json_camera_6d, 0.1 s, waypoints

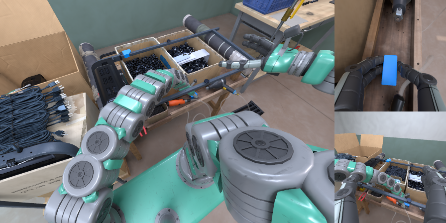R 221 -192 431, -71 -44 55, 67 -66 33, 126, tips 0 -75 146, 12 74 147, -12 74 147. L 200 -124 1003, 51 20 84, 55 67 -50, 20, tips 0 19 144, 12 -19 146, -12 -19 146. Camera 1478, 0 -55 -84
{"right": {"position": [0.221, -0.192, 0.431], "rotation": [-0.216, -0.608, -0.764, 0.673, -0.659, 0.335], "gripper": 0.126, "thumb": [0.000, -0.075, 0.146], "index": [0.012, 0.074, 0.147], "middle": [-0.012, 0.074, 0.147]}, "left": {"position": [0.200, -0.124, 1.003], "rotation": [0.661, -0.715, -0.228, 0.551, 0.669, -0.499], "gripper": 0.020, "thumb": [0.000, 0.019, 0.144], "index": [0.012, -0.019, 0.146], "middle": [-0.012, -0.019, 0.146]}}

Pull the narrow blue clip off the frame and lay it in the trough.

{"right": {"position": [0.221, -0.192, 0.431], "rotation": [-0.216, -0.608, -0.764, 0.673, -0.659, 0.335], "gripper": 0.126, "thumb": [0.000, -0.075, 0.146], "index": [0.012, 0.074, 0.147], "middle": [-0.012, 0.074, 0.147]}, "left": {"position": [0.199, -0.123, 1.005], "rotation": [0.661, -0.712, -0.236, 0.547, 0.673, -0.499], "gripper": 0.005, "thumb": [0.000, -0.014, 0.125], "index": [0.012, 0.009, 0.134], "middle": [-0.012, 0.009, 0.133]}}
